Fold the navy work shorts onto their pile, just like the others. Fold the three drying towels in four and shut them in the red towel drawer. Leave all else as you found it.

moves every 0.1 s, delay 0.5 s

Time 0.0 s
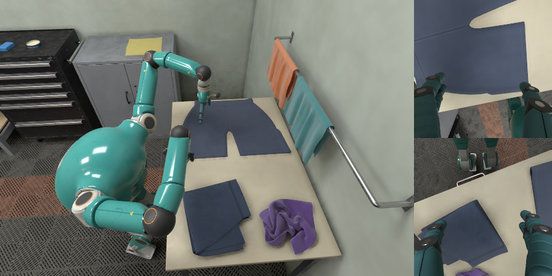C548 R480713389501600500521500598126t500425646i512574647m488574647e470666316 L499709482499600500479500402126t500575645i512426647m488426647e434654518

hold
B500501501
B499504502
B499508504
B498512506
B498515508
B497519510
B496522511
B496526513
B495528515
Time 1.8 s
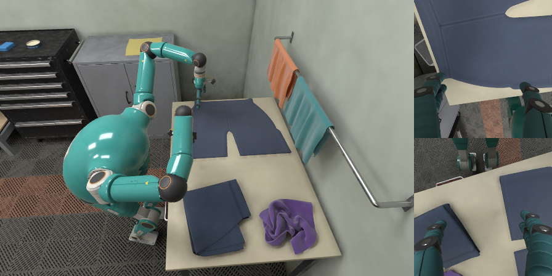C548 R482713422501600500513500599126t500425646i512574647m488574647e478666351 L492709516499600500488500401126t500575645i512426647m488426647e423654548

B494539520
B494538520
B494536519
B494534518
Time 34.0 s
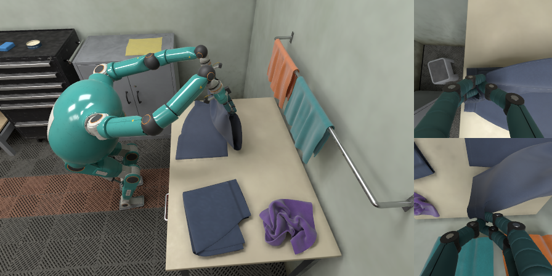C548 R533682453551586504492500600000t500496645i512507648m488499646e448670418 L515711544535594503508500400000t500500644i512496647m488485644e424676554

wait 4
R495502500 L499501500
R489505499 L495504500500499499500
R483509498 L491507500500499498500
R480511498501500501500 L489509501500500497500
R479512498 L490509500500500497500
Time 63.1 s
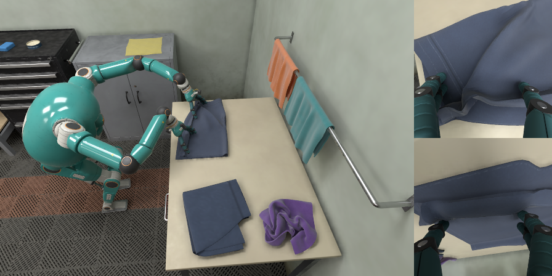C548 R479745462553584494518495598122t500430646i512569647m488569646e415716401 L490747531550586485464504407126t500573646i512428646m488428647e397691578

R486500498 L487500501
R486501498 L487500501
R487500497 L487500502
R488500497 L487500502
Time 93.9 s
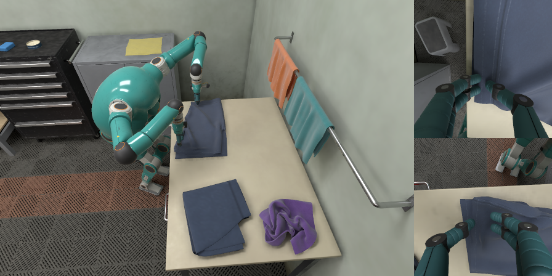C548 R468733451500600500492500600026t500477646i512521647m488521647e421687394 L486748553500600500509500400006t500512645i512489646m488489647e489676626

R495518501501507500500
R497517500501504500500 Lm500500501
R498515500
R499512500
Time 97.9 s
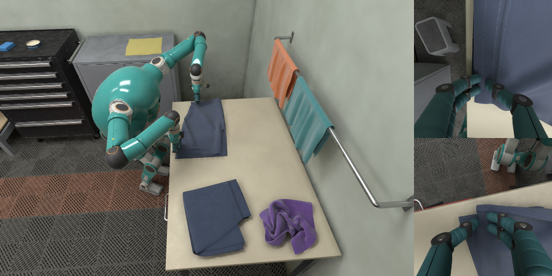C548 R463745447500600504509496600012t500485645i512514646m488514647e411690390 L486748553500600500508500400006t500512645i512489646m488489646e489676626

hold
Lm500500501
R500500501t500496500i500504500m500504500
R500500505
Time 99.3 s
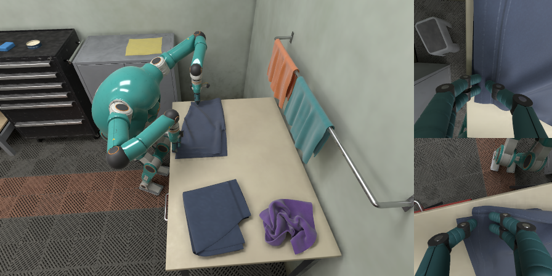C548 R462745450500600503509497600020t500481645i512518646m488518647e414690391 L486748553500600500509500400006t500512645i512489647m488489647e489676626

hold
Rt500504500i500496500m500495500
Rt500505500
Ri500495500m500494500
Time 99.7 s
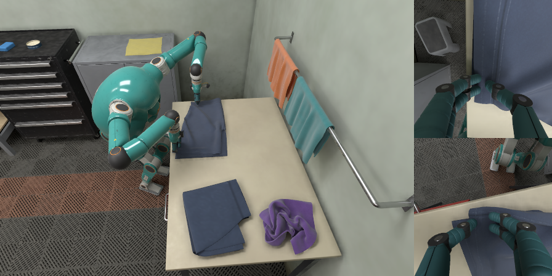C548 R462747451500600504509496600020t500481645i512518646m488518647e415691391 L486748553500600500508500400006t500512645i512489647m488489647e489676626

Rt500505500i500495500m500494500
Rt500505500i500495500m500494500
Rt500505500i500495500m500494499
Rt500505500i500495500m500494499
Rt500505500i500495500m500494500
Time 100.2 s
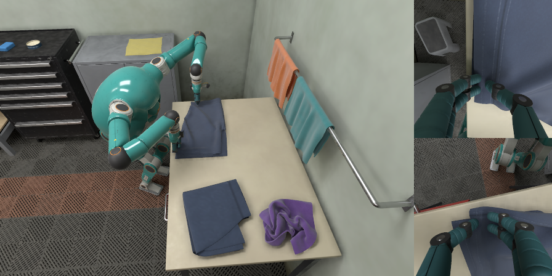C548 R462747451500600504509496600011t500486645i512514646m488513647e415691391 L486748553500600500508500400006t500512645i512489647m488489647e489676626

Rt500505500i500495500m500495500
Rt500506500i500494500m500494500
Rt500507499i500493499
Rt500507497i500495498m500494498
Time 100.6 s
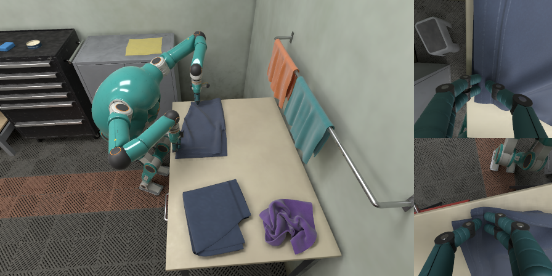C548 R462747451500600504509496600000t500491646i512508647m488507647e415691391 L486748553500600500508500400006t500512645i512489647m488489647e489676626

Rt500517492i500487494m500486494
Rt500525486i500481490m500479489
Rt500527484i500479489m500477488
Rm500478488 Li500499501
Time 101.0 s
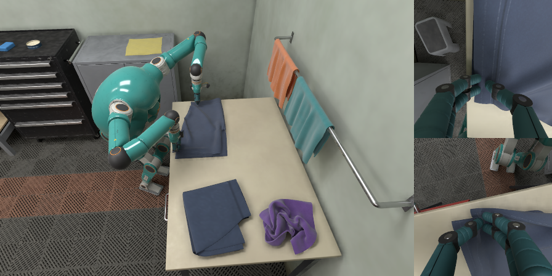C548 R462747451500600504509496600000t500493647i512505647m488504648e415691391 L486748553500600500508500400006t500512645i512489647m488489647e489676626

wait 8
R501498499
R501496498 Li500498500
R500494497 Lm500500501
R500495496e496495500
R501497494e495494500
R501499493
R501500491
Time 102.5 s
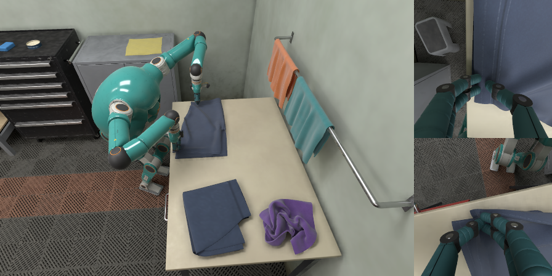C548 R462746451500600504509496600000t500494646i512503647m488503648e415691391 L486748553500600500508500400006t500512645i512489647m488489647e489676626

R501500491 Lm500499500
R501500493
R501500495 Li500499501
R500500497 Lm500499500
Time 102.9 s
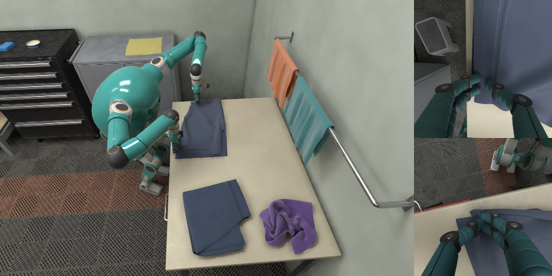C548 R462745448500600504509496600000t500494646i512503647m488503648e413689391 L486748553500600500508500400006t500512645i512489646m488489647e489676626

hold
hold
Lt500502501
R501501499 L500501500i500499500
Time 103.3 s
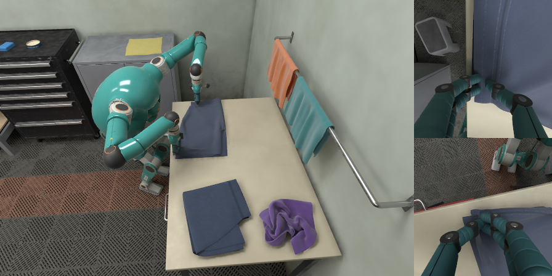C548 R462745445500600504509496600000t500494646i512503647m488503648e410689390 L486748553500600500508500400006t500512645i512489646m488489647e489676626

R503501498 L500499500
R504502496 L500496500
R504503496 L500493500t500501501
R504504497 L500491500i500500501
L500493500t500499500i500501500m500501500
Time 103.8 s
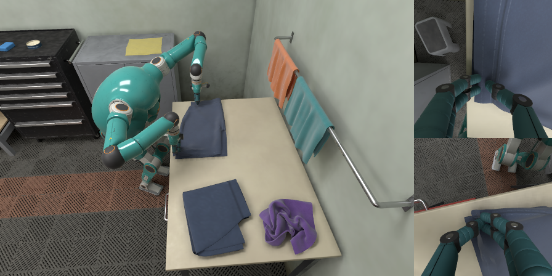C548 R462745445500600503509497600000t500494646i512503647m488503648e410689390 L486748553500600500508500400006t500512645i512489647m488489647e489676626

R501502499 Lt500499499
R500501499 Lt500499499
hold
hold
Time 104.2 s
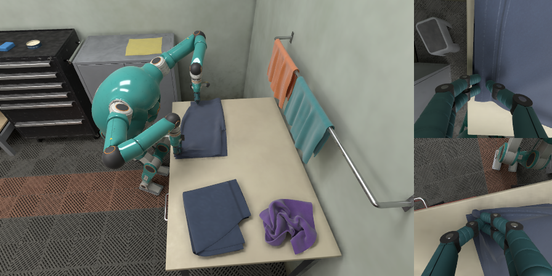C548 R464746443500600504509496600000t500494646i512503647m488503648e410689390 L486745553500600500508500400008t500514647i512488647m488489647e488675627

R500500498t500525485i500482490m500480489 L502494500499500500500t500504500i500496500m500496500
R500500497t500514491i500492495m500490494 L505489500498500500500t500512500i500488500m500487500
R500501496t500491497i500512499m500511498 L510488501498500500500t500519500i500481500m500480500
R500501496t500476499i500524500m500525499 L516490502497500500500i500484500
R500499497t500474500i500523500m500525499 L524493504496500500500
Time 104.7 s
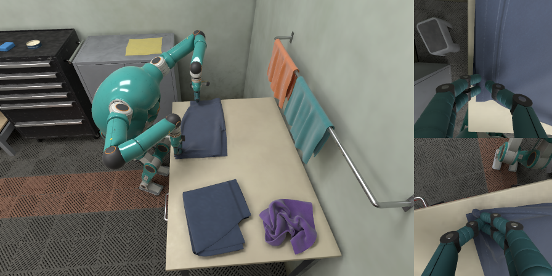C548 R464746443500600504509497600000t500494646i512503647m488503648e410689390 L486744553500600500508500400006t500512646i512489647m488490647e488675627

R500497498t500481501i500520500m500520500 L531495505496500501500
R500493499t500492500i500510500m500509500 L536497505496500502500
R500489501t500498500i500504500 L538499504495501502500
R502486510499499500500 L534500504496501501500e500501500
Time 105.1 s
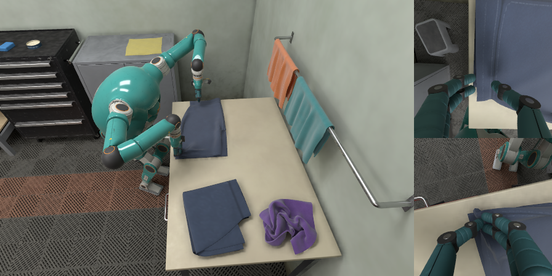C548 R464746442500600504509497600021t500480645i512518646m488518646e409689390 L492740553500600496509496400041t500530646i512472647m488471647e486675629

R504484521498498499500 L528501504497500500500
R506483533498497499500 L528501503497500500500
R507483542498496499500 L529502503496500500500
R509489546497497499500e551497522 L520502502
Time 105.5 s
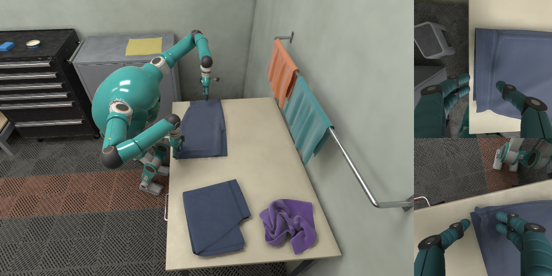C548 R464743441500600504509496600046t500468645i512531646m488531646e409688390 L505739555497599490508490401045t500532646i512469647m488469647e484677632

R509496548497497498500 L508501501499500500500
R509499548498498498500 L502500500
R509500549498498499500 L501500500
R510501550498498499500 L501501500
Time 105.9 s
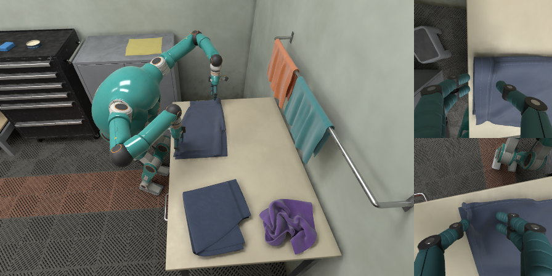C548 R467735457502600500504500600046t500468645i512531646m488531646e423689394 L519739557496599485508485401045t500532646i512469647m488469647e485678631

R510501550498498499500 L501501501
R510500551498497499500e537494546
R510500551498497498500 L501500500
R510500551498498498500
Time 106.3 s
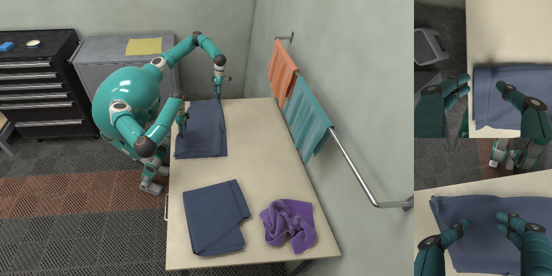C548 R471735475503600497501503600046t500468645i512531646m488531646e445688407 L520740557496599484508485401045t500532646i512469647m488469647e486678631

R510500551498498498500
R510501550498498499500 L500501500
R510501550498498499500
R510501550498498498500
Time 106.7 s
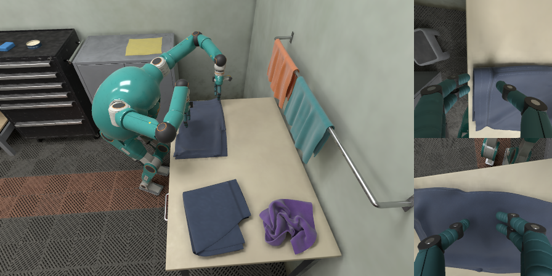C548 R476735500506600492497508600046t500468645i512531646m488531646e462686428 L520740557496599484508485401045t500532646i512469647m488469647e486679631

R510500549498497498500e506494551 L501501500
R510500548498497498500e502493551
R510502547e499495550 L500502500
R508508543499499499500 L500503500
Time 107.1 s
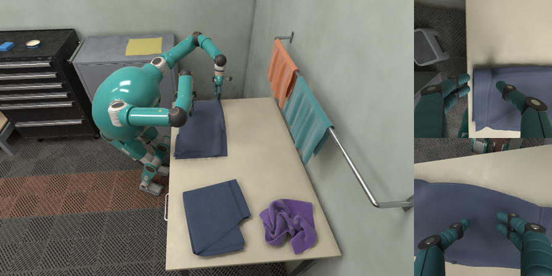C548 R480735519507599489495511599046t500468645i512531646m488531646e470685451 L520740557496599484508485401045t500532646i512469647m488469647e486679631

R507513537 L500504500
R506514529 L500504500
R505511520 L500504500
R502507510
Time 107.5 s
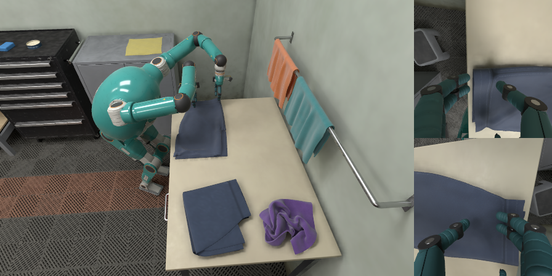C548 R484736540509599486492515599046t500468645i512531646m488531646e472682474 L521741557496599484508485401045t500532646i512469647m488469647e486679631

hold
hold
hold
R501501500 L500502500
